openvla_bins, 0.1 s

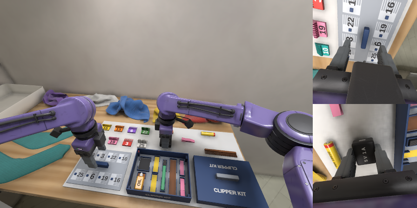R 41 164 610, 0 81 59, -13 59 -80, 41. L -213 186 493, 0 80 59, -13 59 -80, 60. Base. Camera 522, 0 -81 -59

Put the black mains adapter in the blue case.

128 120 122 128 128 128 101 128 128 128 128 128 128 163 128 128 128
